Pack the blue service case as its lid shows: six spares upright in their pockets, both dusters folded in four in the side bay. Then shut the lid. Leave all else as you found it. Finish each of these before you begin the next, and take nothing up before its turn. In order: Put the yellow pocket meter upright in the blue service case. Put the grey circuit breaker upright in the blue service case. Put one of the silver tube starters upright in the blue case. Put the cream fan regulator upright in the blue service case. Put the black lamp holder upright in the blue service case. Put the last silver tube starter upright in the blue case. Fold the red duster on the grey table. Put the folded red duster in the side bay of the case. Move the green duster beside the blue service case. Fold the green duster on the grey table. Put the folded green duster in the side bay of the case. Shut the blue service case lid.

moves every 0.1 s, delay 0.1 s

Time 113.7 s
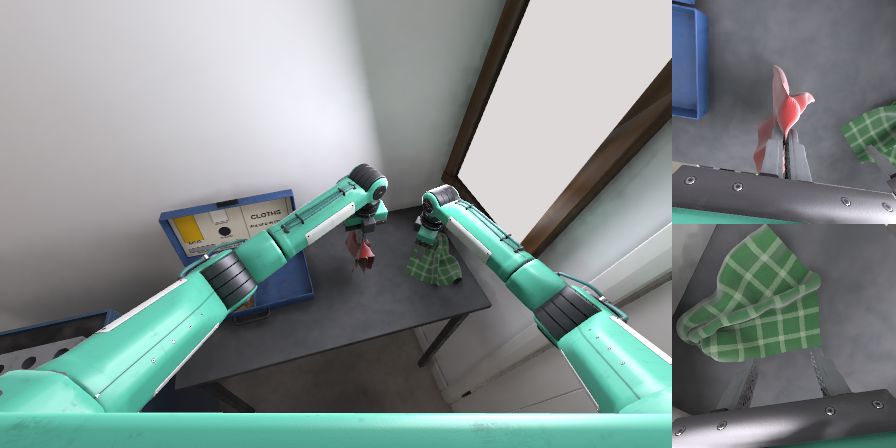C549 R565686385500600500452500412059e601620300 L514664377500600500596500528004e445615314 E500549

hold
hold
hold
hold
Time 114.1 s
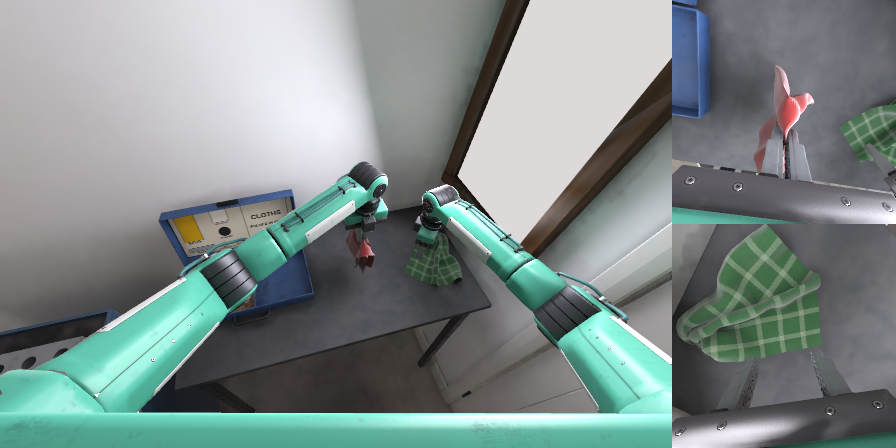C549 R565686385500600500452500412059e601620299 L514664377500600500596500528004e445615314 E500549

hold
hold
hold
hold
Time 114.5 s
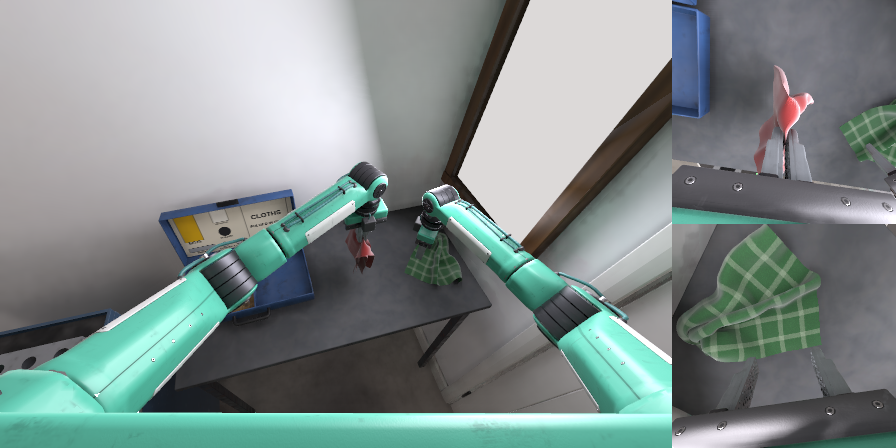C549 R565686385500600500452500412059e601620300 L514664377500600500596500528004e445615315 E500549

hold
hold
hold
hold
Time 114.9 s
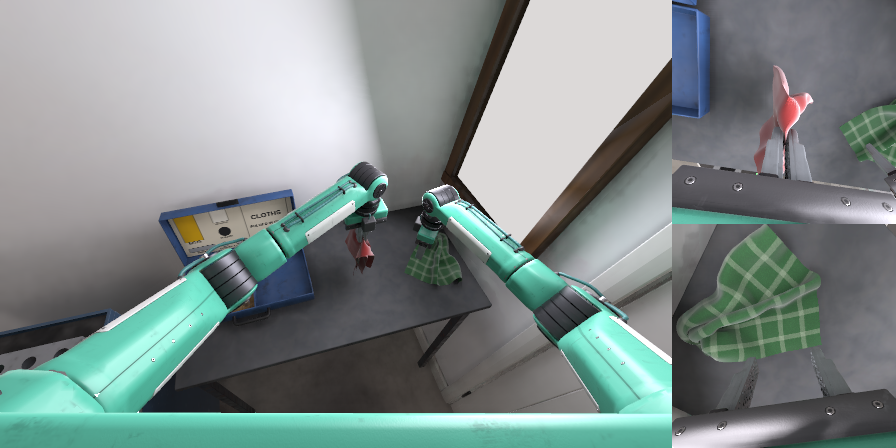C549 R565686385500600500452500412059e601620299 L514664377500600500596500528004e445615315 E500549

hold
hold
hold
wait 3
L485499498
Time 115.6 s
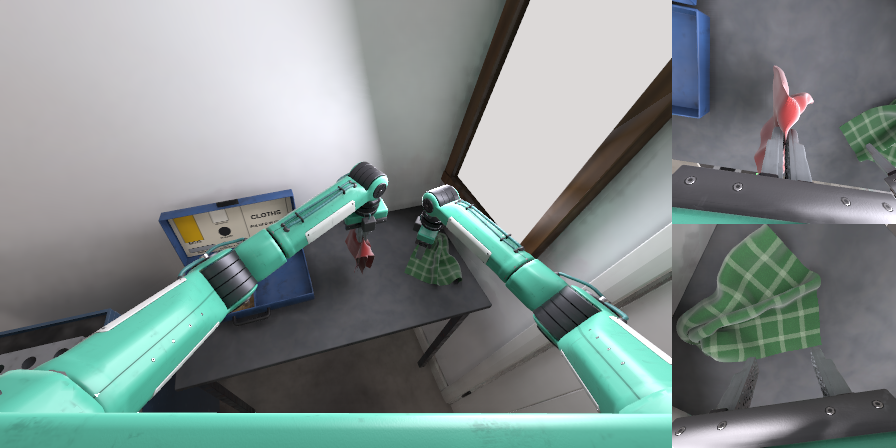C549 R565686385500600500452500412059e601620299 L514664377500600500596500528004e445615315 E500549

L470498497
L458498497
L454498497
L453498497e462503495
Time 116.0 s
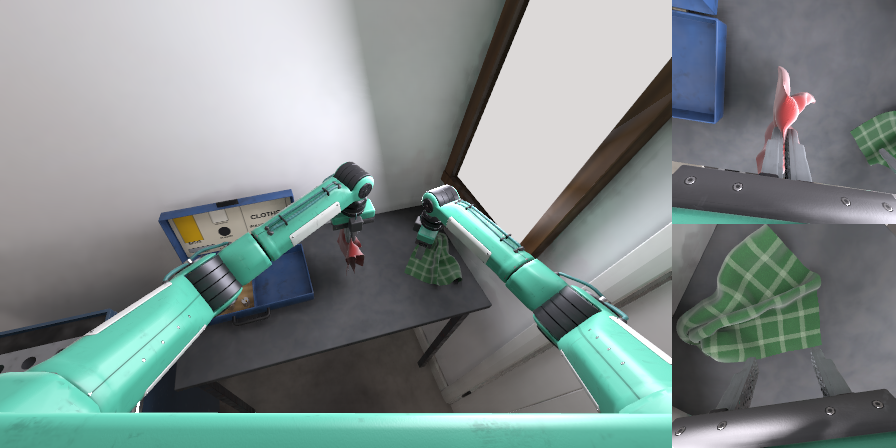C549 R565686385500600500452500412059e601620299 L503664377500600500596500528004e435618313 E500549

L453498497
L453498497
L452499497
L455504497
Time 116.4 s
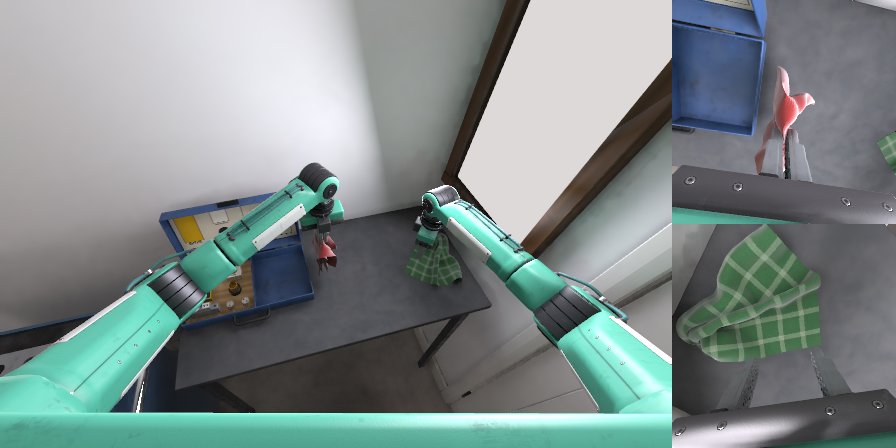C549 R565686385500600500452500412059e601620299 L483663376500600500596500528004e419620309 E500549

L461512496
L474524497
L486534498
L489538497
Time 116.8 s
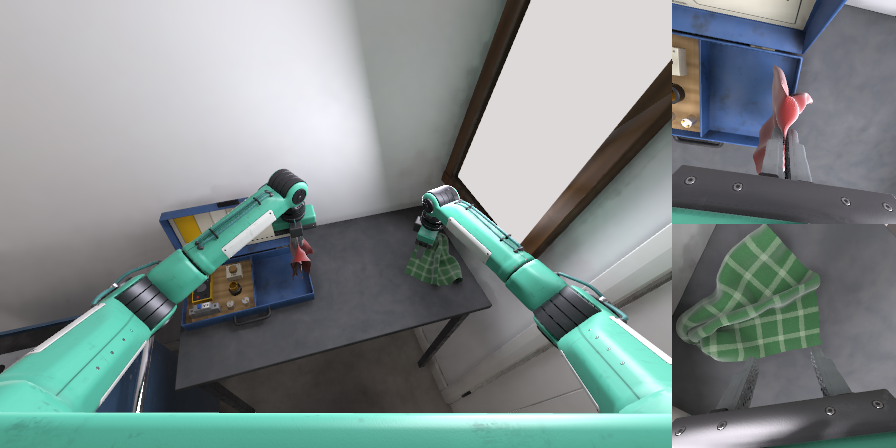C549 R565686385500600500452500412059e602620300 L467669375500600500596500528004e408622304 E500549

L487538495e495507491
L480535493
L474531492
L472530492
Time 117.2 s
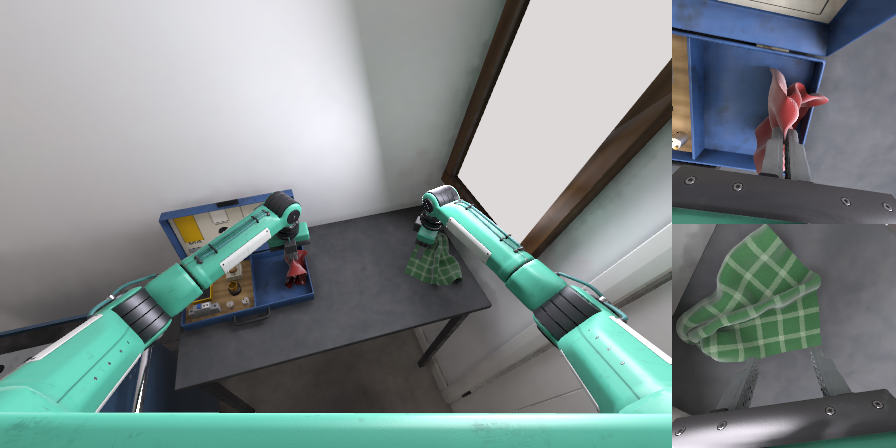C549 R565686385500600500452500412059e601620299 L461685373499600500596501528004e404625299 E500549

L473529492
L474526492
L475522492
L478517493
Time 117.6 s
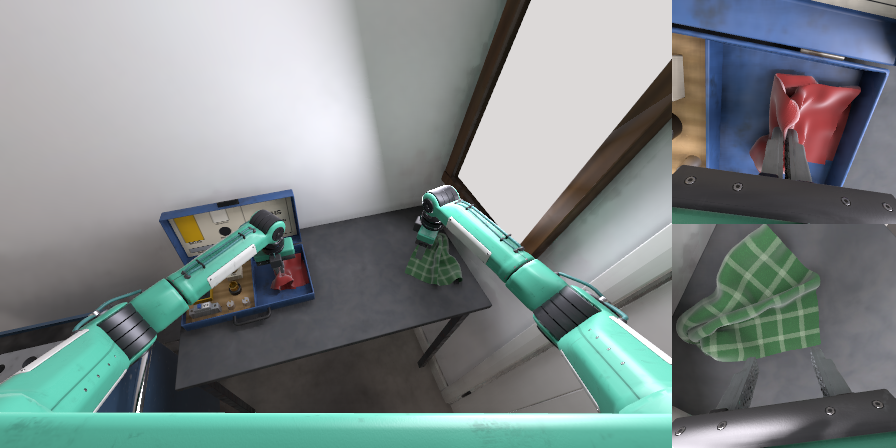C549 R565686385500600500452500412059e602620300 L449698370500600500596500528004e399628293 E500549

L482512494500500499516
L488506496
L495502498
L498499499
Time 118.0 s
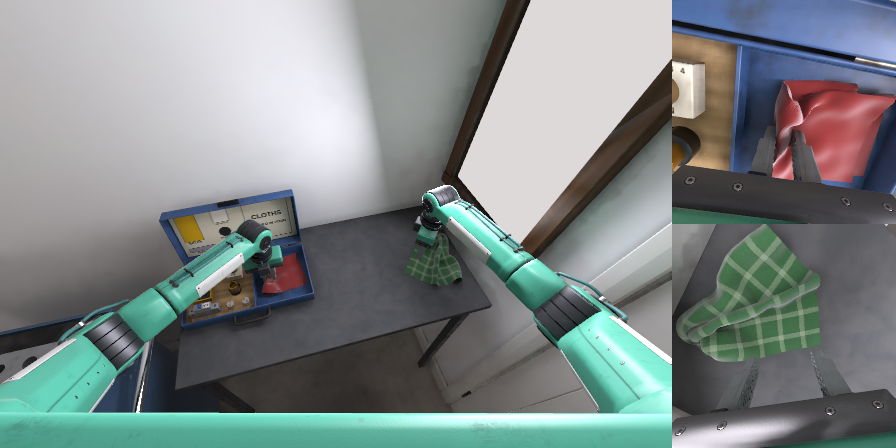C549 R565686386500600500452500412059e602620300 L442704367500600500596500528020e395629289 E500549

L497498498
L492495496
R500499498 L488489495
L490475496
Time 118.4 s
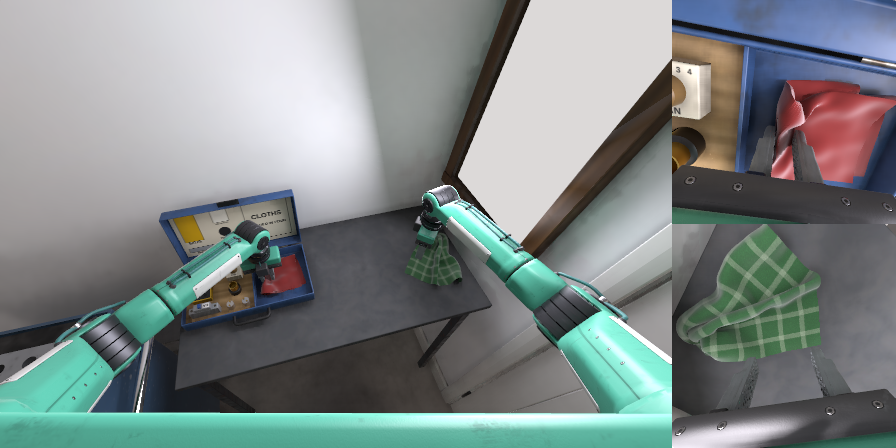C549 R565686385500600500452500412059e601620300 L440703367500600500596500528020e393629288 E500549

L496464497500501500505
L497464495500507501500e486487504
L496472491500515501500
L495482488500522500500
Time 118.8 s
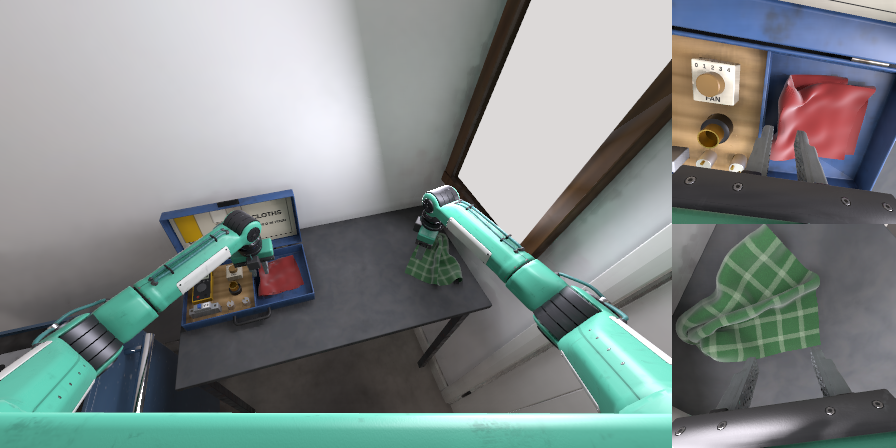C549 R565686385500600500452500412059e602620300 L437692366500600500597500526025e387625288 E500549

L494489488500527500500
L493494487500529500500
L493495487500529500505
L493495486500529500500
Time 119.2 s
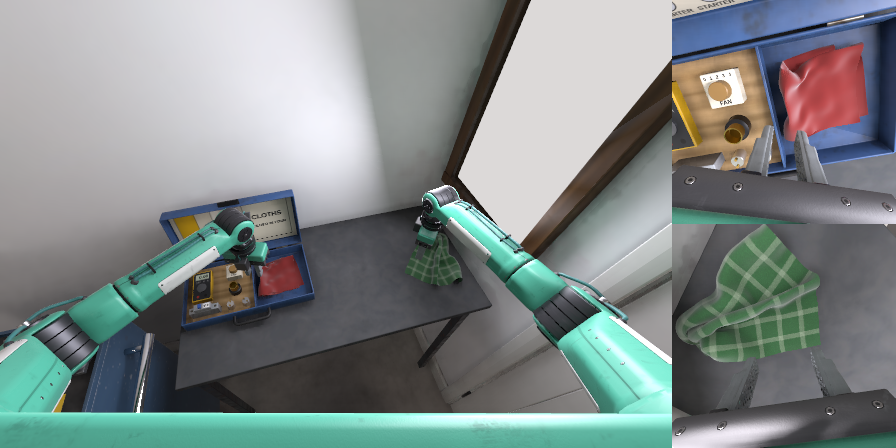C549 R565686385500600500452500412059e602620300 L435685361500600500599500486025e380621286 E500549

L493495485500530500507
L494495485500530500500
L493495486500529500503
L493495485500529500500
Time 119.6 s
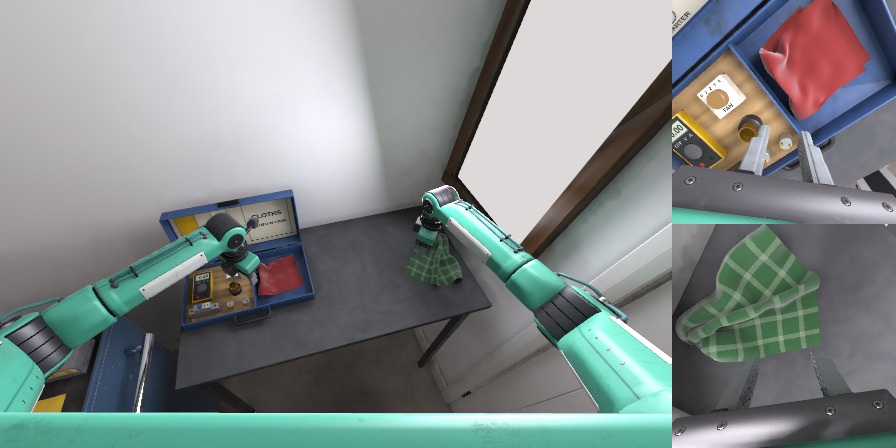C549 R565686385500600500452500412059e602620300 L432683355500600500583500444033e373616284 E500549

L493495485500530500500
L493495486500529500500
L493495487500528500504
L495497489500523500500
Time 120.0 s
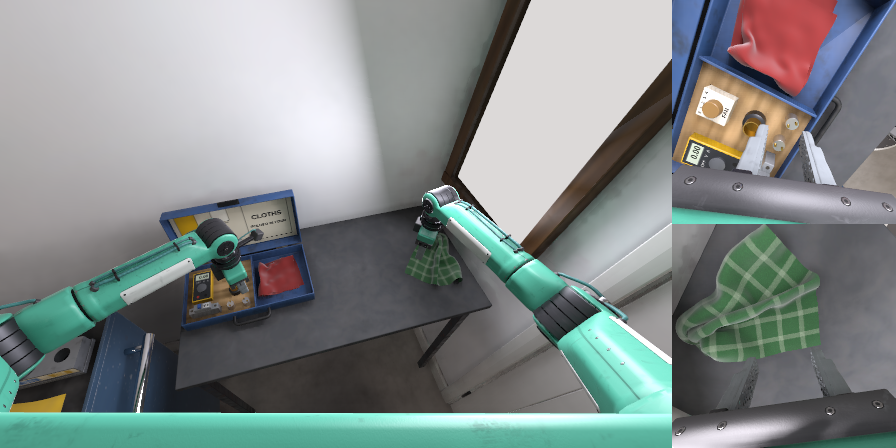C549 R565686385500600500452500412059e602620300 L429681349500600500551500414036e367611281 E500549

L496497492500516500500
L499498495500508500500
hold
hold
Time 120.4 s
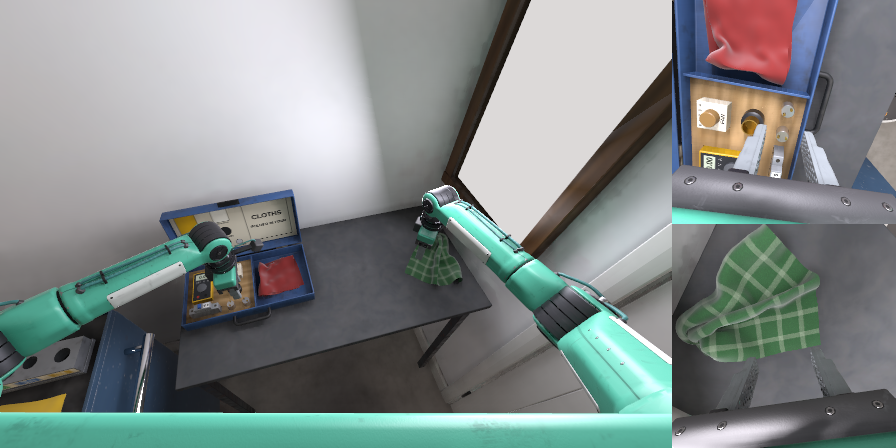C549 R565686385500600500452500412059e602620300 L427681346500600500528500404040e364609280 E500549

hold
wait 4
R498514499
R496529499
R495538498
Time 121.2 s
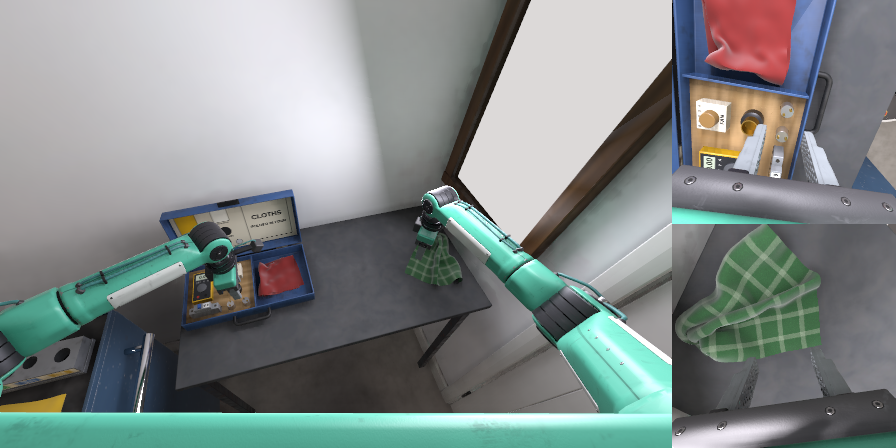C549 R565687386500600500452500412059e601621300 L427681346500600500528500404040e364609280 E500549

R495537499
R498529499
R500518499
R500507499
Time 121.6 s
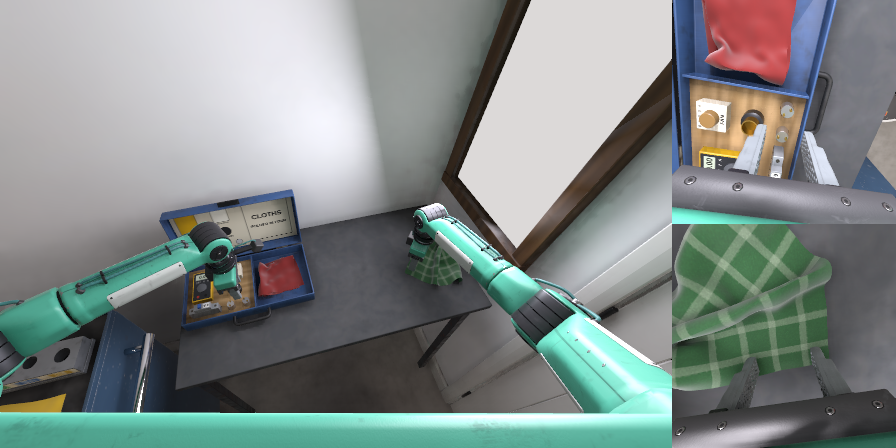C549 R563703385500600500452500412059e593625300 L427681346500600500528500404040e364609280 E500549

L501499499
R501504498
hold
R498504497500499500500
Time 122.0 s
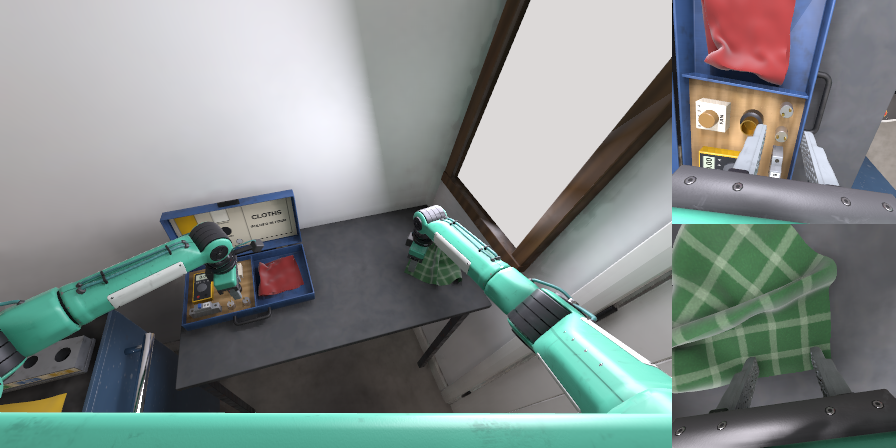C549 R563705386500600500452500412059e592625301 L427681346500600500528500404040e364609280 E500549

R488503492500495500500
R476502485500491500500
R466501480500487499500
R460501478500485499500
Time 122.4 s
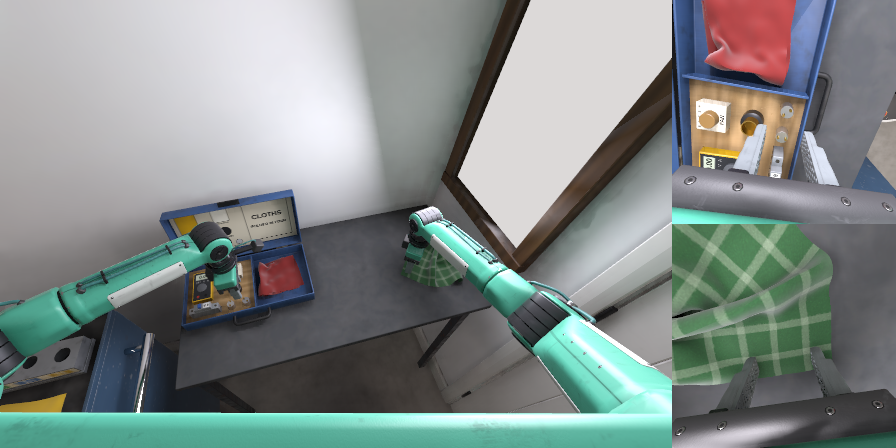C549 R558705383499600500458500409059e592626299 L427681346500600500528500404040e364609280 E500549

R458501478500484500500
R458501477500484500500
R459501476500483500500
R461501474500484500500
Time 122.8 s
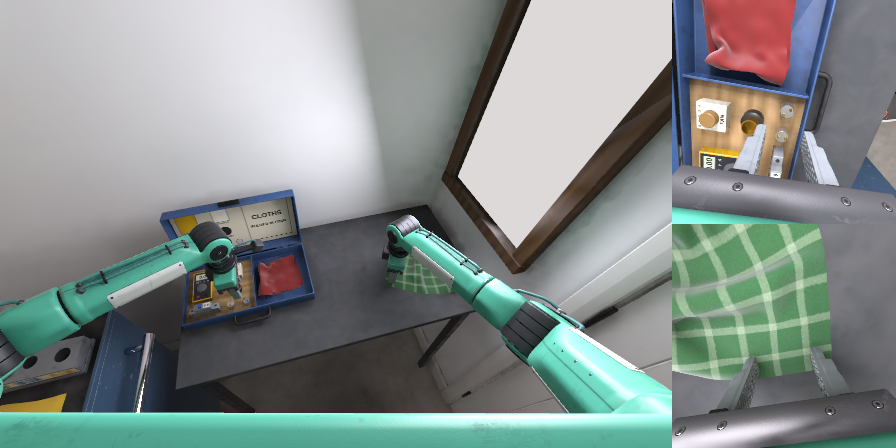C549 R541705375500600500480500402059e589630297 L427680346500600500528500404040e364609280 E500549

R462501472500486500500
R463501470500488500500
R464501468499489501500
R466501467499490501500
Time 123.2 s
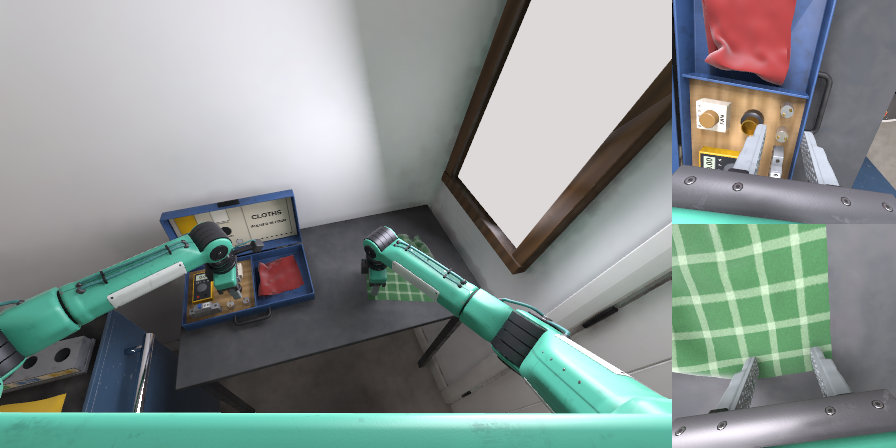C549 R525705363500600500501500400059e585633294 L427681346500600500528500404040e364609280 E500549

R467501466500491500500
R468501465500491500500
R468502465500490500500
R468501466500490500500
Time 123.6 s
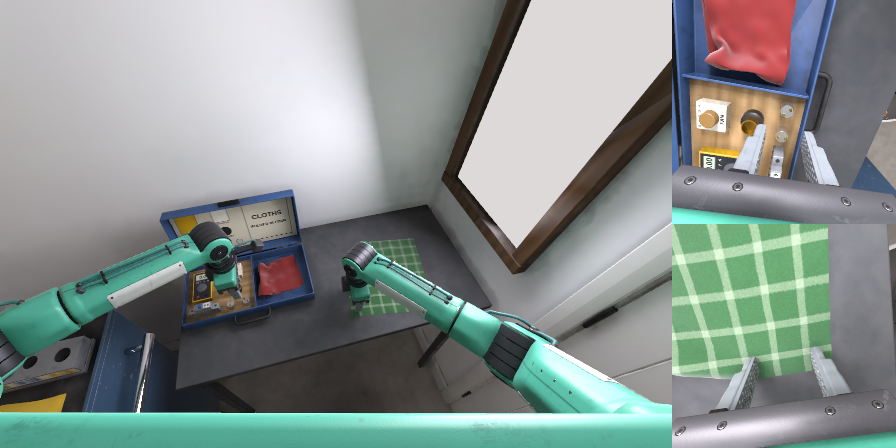C549 R512705352500600500513500401059e581637290 L427681346500600500528500404040e364609280 E500549

R473501470500492500500
R480501476500494500500
R489501486
hold
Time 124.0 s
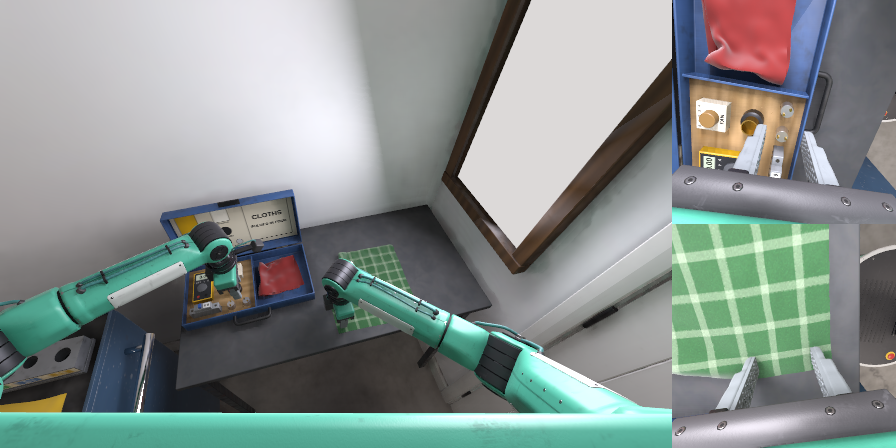C549 R499705338500600500527500404059e577640287 L427681346500600500528500404040e364609280 E500549

hold
hold
R501488498
R503475499500500500497 L503499499
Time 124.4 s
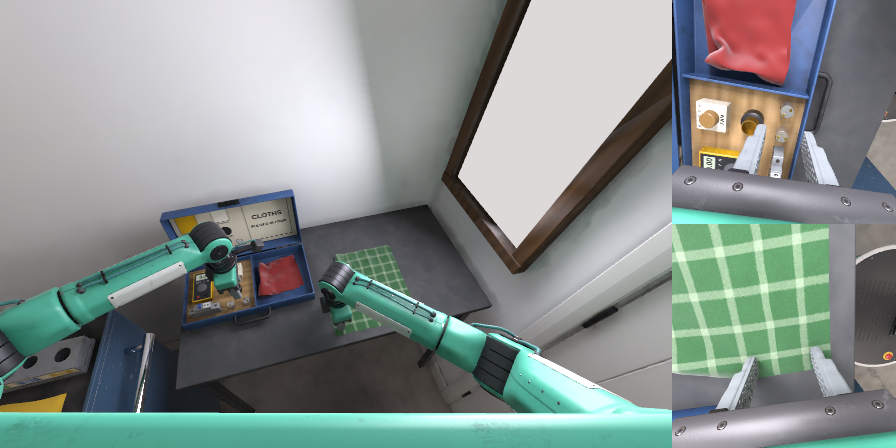C549 R498705337500600500528500404059e576640286 L427681346500600500528500404040e364609280 E500549

R512468507e513492510 L514499501
R524469515500500500497e520488512 L528499503e517507516
R536479522e524487510 L542499505
R543490527499500501496 L550499506
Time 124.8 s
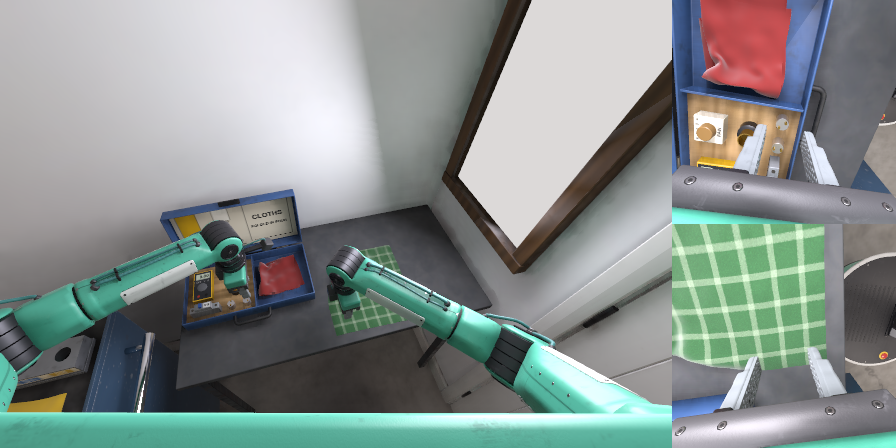C549 R505692341500600500528500404053e582638290 L435681347500600500528500404040e368611283 E500549

R545496528 L553500505
R545496528500500500496 L554500506
R545496528 L554500506
R544496528500500500496e520485508 L553500506
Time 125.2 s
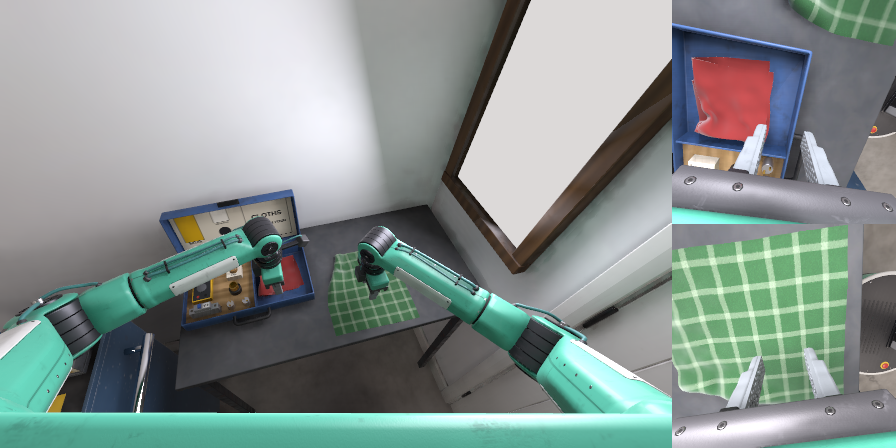C549 R523690354500600500528500404045e592633291 L458681350500600500528500404040e382617293 E500549

R544496528 L553499506
R542496527 L552501506
R534496521 L550506505
R523496514 L544512504
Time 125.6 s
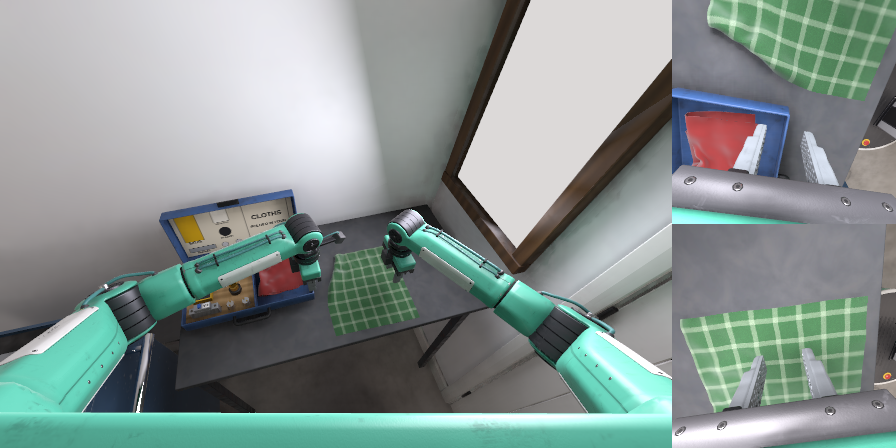C549 R540689365499600499528500404041e600627294 L478682353500600500528500404040e401621302 E500549

R512498507 L527518503
R503499501500500499503 L510520501
L500514499
R497499498500500500495
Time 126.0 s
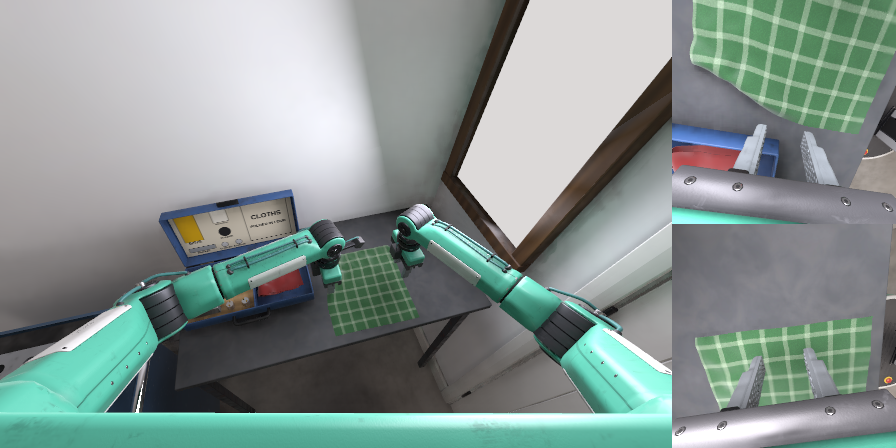C549 R546688369500600499528499404044e601625294 L490690355500600500528500404040e413624304 E500549

hold
R500499499
hold
hold
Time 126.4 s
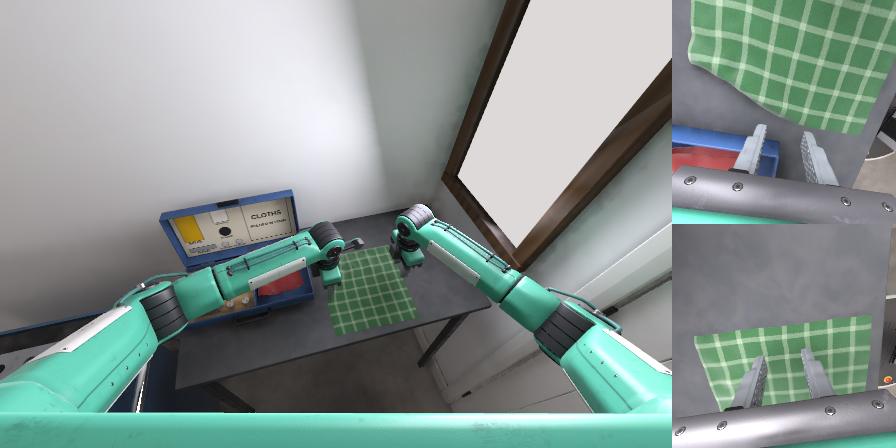C549 R546688369499600499528499404039e602625294 L490690355500600500528500404040e413625304 E500549

R499499499
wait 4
R500512498501502500500 L504511502500502500500
R500525497501504500500 L508524505500504500500
R501532496500504500500 L509531505500504500500
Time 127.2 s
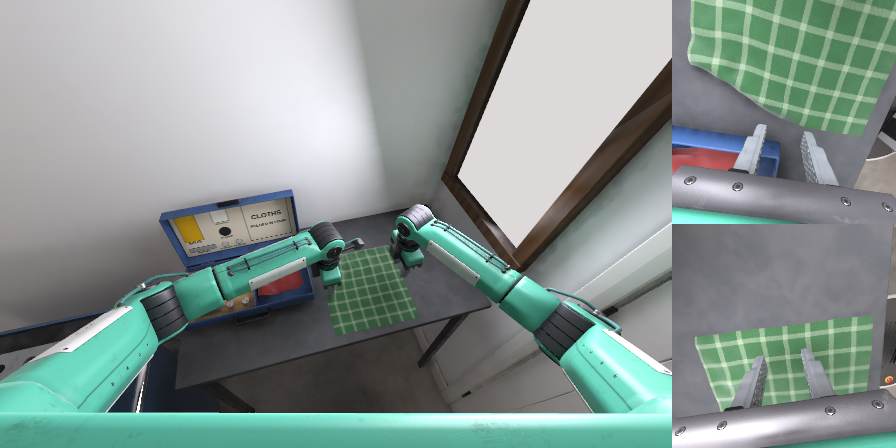C549 R546689369499600500528500404039e601626294 L490691355500600500528500404040e415625304 E500549

R501530498 L507530504
R500525497500501500500e492504501 L503524502501501500500
R500516498500501500460 L500515500501501500460
R500507499 L499508499
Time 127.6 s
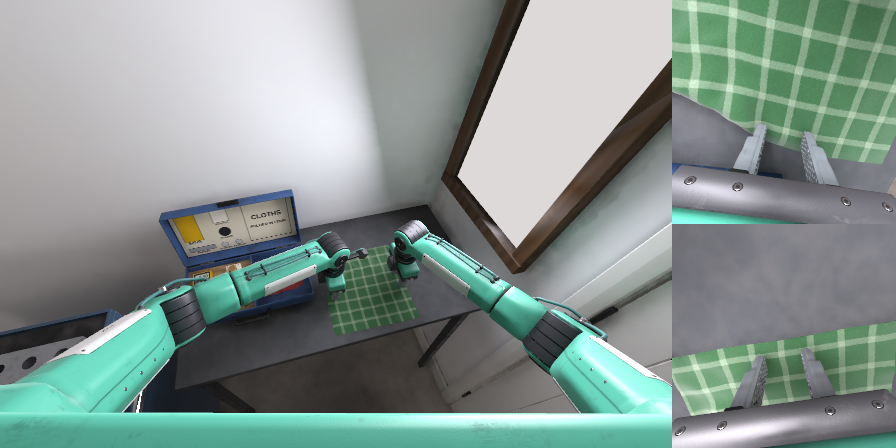C549 R546704368499600499523499403039e597629292 L493705357500600500523500403040e422627303 E500549

hold
R500504499 L499504499
L499505499
R501505499
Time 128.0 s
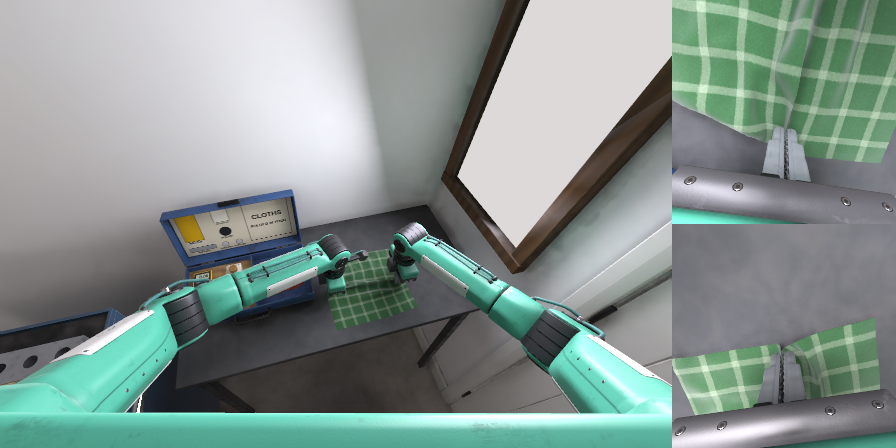C549 R546705369499600500522500403002e597629294 L494706358500600500522500403002e423628304 E500549

L499506499
L499505499
R500504499 L499504499
R500501499 L499501499e499498502
R501498499 L499498499
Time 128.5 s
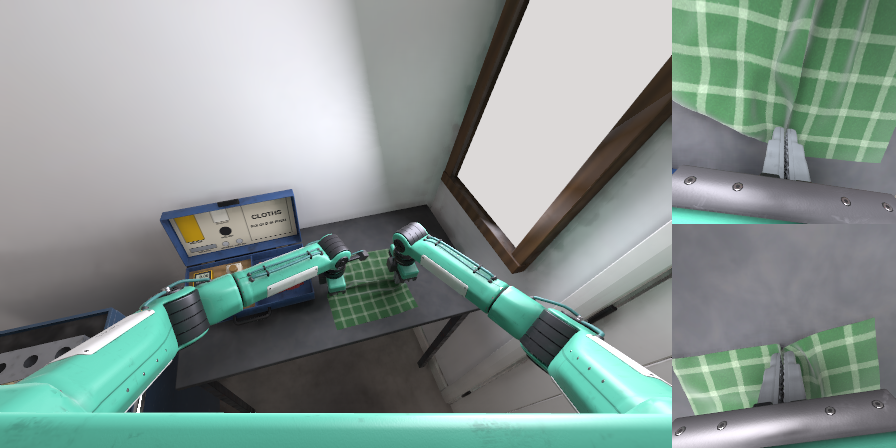C549 R546705369499600499522500403002e597629294 L494706358500600500522500403002e423628304 E500549

R501492499 L499492499
R500487499 L499487499
R499489499 L499489498
R499495498
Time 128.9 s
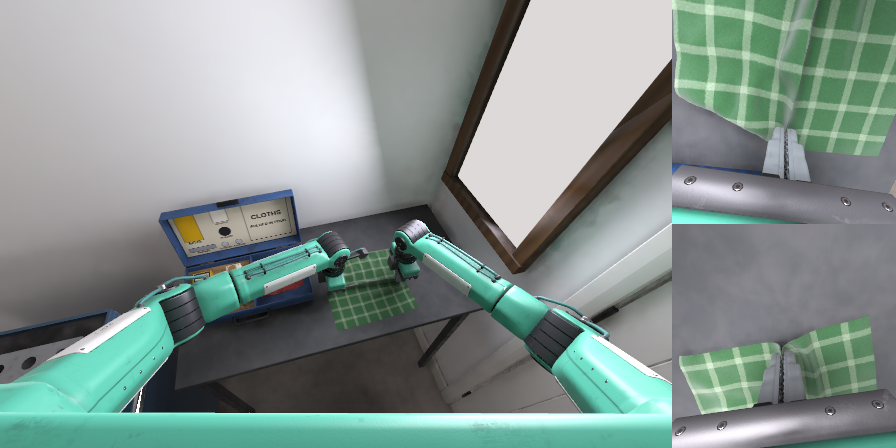C549 R546702368499600499522499403002e598628292 L493704357500600500522500403002e421626303 E500549

hold
hold
hold
hold
R499485499 L500485499
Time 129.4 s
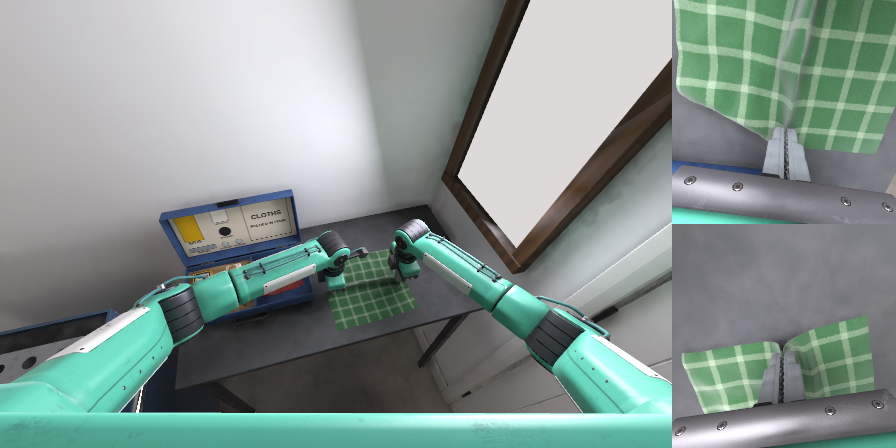C549 R546701368499600499522499403002e598628292 L493703357500600500522500403002e421626304 E500549

R499470499 L499470498
R500457497500499500500 L499458494500499500500
R500451493500498500500 L499452489500498500500
R499447490500497500500e515486505 L500448485500497500500
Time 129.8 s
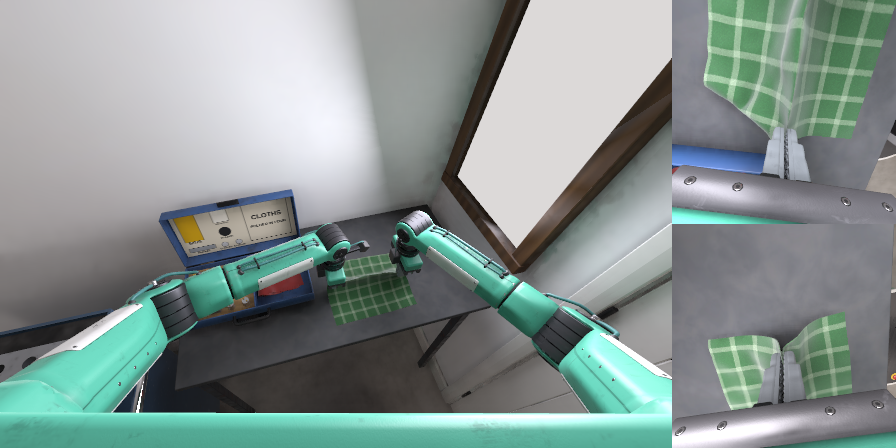C549 R546690367499600500523500403002e602626293 L494692356500600500523500403002e417624305 E500549

R499453490500497499500e513486507 L499454484499496501500
R497481500500497499500 L498481494
R495510511 L495509508
R492527521 L493526520500499500500
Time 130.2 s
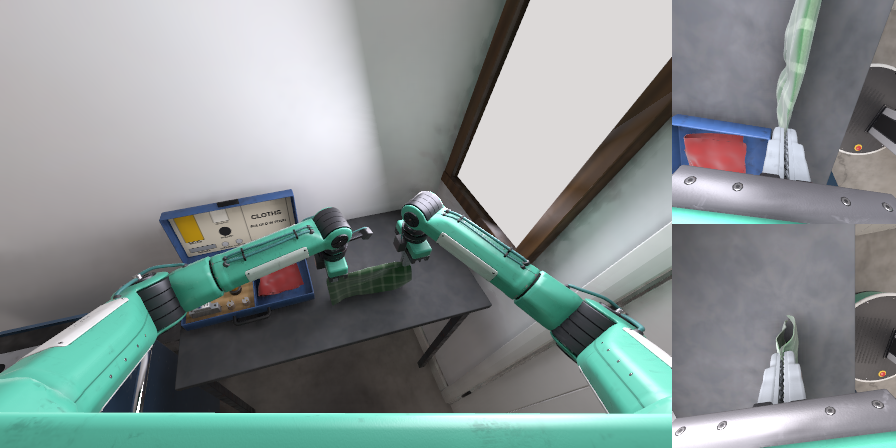C549 R546673366500600500527500404002e607622295 L494675352500600500527500404002e413621307 E500549

R492530526500500500500 L492530527
R491530528 L492530529
R491529529 L492529530
R491529530 L491529531
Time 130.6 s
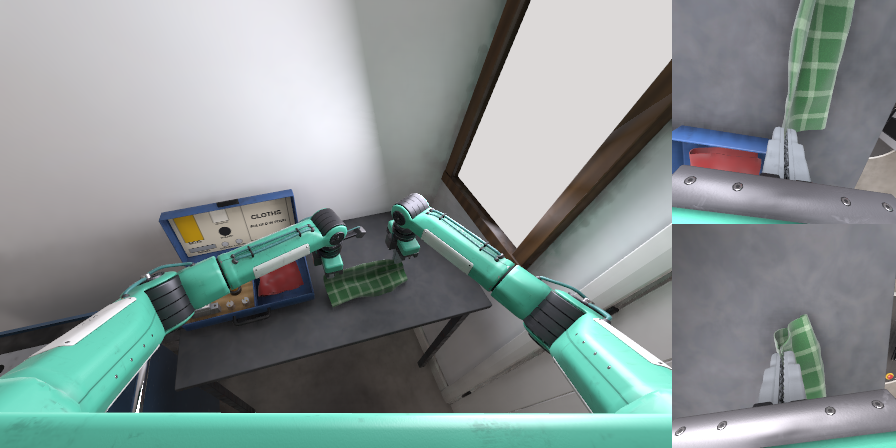C549 R542686376500600499528499404002e596623300 L491687362499600499528499404002e417622307 E500549

R491528529 L491528530
R491525528 L492526529
R492521525 L492521526
R494516522 L493515522
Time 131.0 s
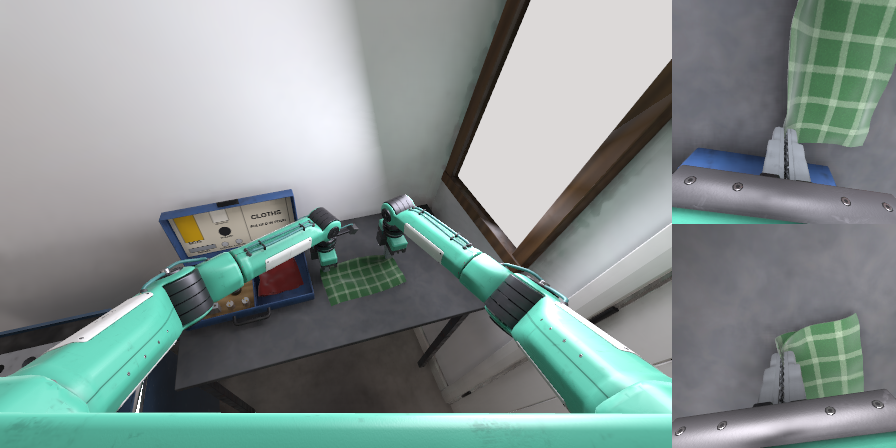C549 R539697387499600499528499404002e580622308 L487699374499600499528499404002e426621310 E500549

R495510517501500500519 L495510517501500500520
R497504509 L497505510
R499501503 L499501504
L500498501
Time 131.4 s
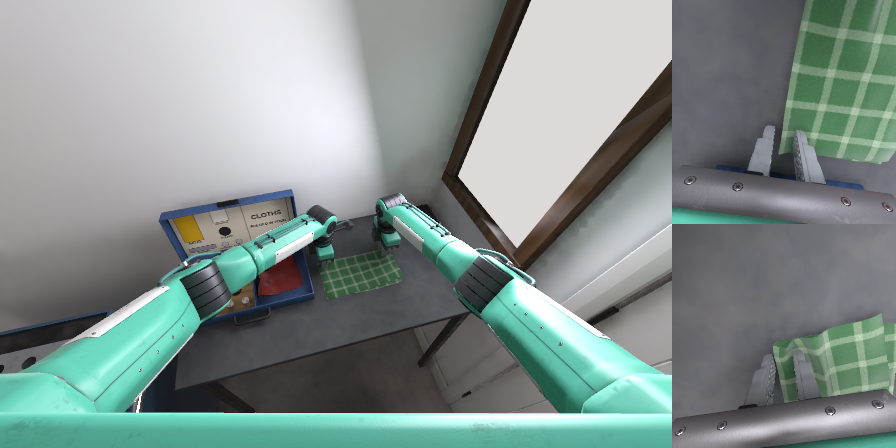C549 R536704396499600499527499404021e568617314 L485705383500600499528499404022e433619312 E500549

R499497500 L500496501
R499491501 L499484502
R500484501 L500472502500498500506e491490507
R503477501500500500504 L506472500500488500500
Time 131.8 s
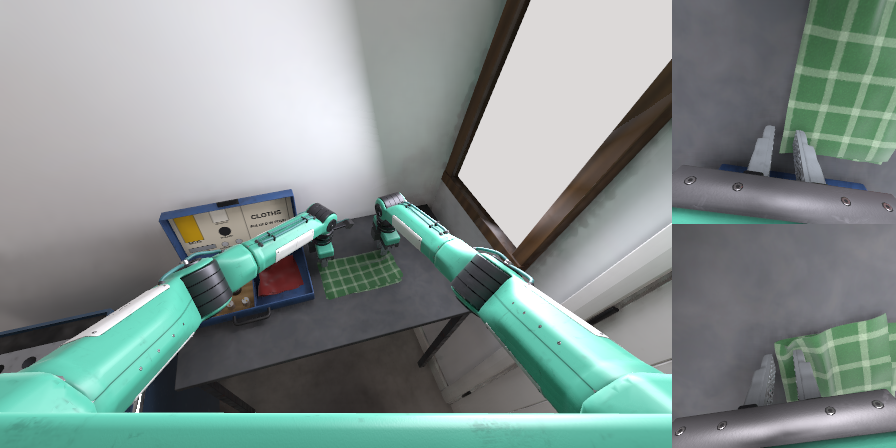C549 R536703397499600500528500404021e567617314 L484703384500600500528500404022e433618312 E500549

R507473500500502500509 L513480497500477500506
R517475498500507500500e522495500 L519487494500471499500
R527482494500511500516 L520492494500468500507
R532486493500513500500 L520494493500467500500
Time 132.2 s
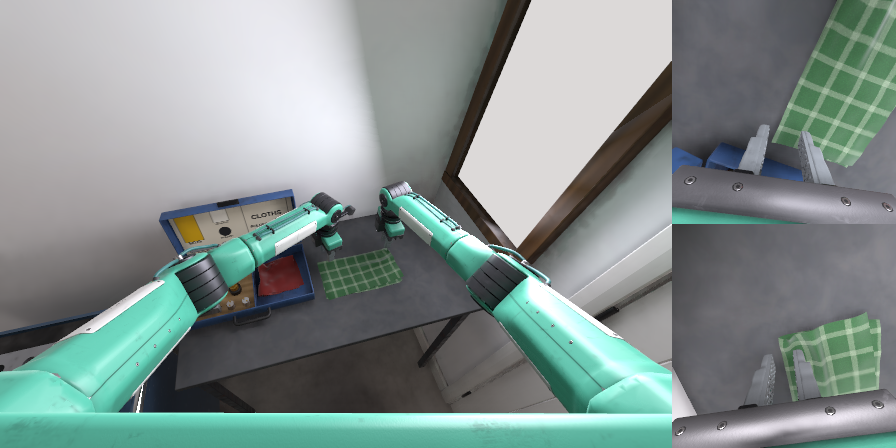C549 R540693398500600500523500403021e576616314 L489694384500600500554500416034e432617314 E500549

R533488492500514500517 L521495493500467500506
R532488493500513500500 L520495494500468500500
R532489492500513500507 L520494494500467499507
R532489492500513500500 L520494493500467499500
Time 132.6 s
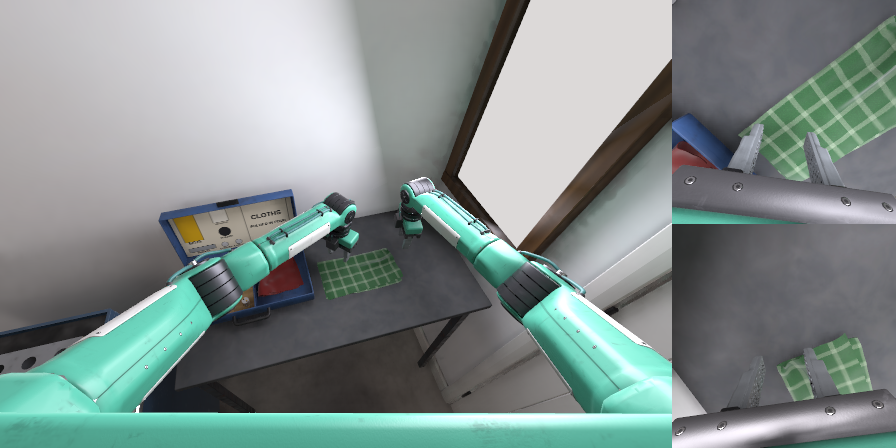C549 R552688396500600500506500400044e588617309 L497692382499600500584500446047e439618312 E500549

R532488493500513500506 L520494493499467500507e520498499
R529489493500512500500 L520494493500468500500e520497500
R526490494500510500500 L519494495500469500503
R519492495500508500500 L515496495500474499500
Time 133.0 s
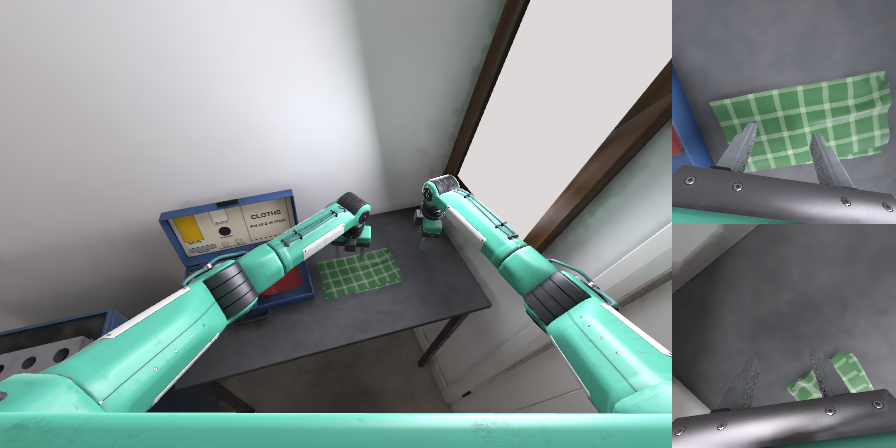C549 R567683393499600500485500401057e598617304 L507690380500600500600500499061e446619311 E500549

R513494496500506500500 L510496496500481499500
R506497497 L504497497500490500500
R500498499500500499505
hold
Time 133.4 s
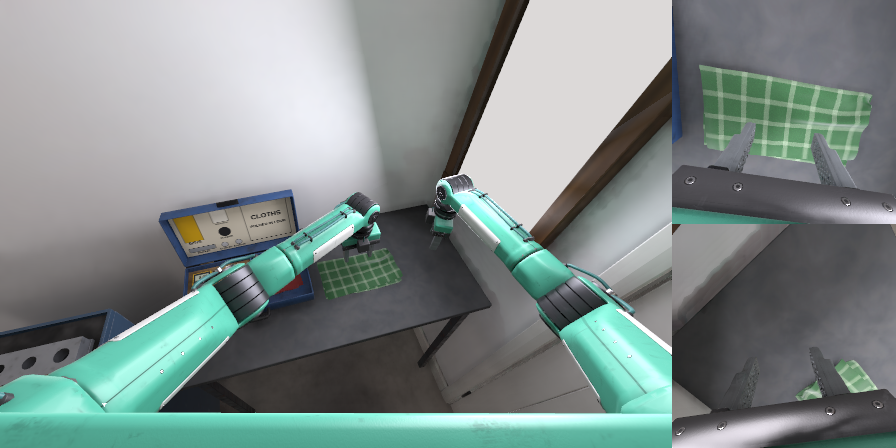C549 R574681392499600500476500403057e602617302 L512689378500600500596500528064e451619310 E500549

R499498499500500500497 L499499499
hold
hold
hold
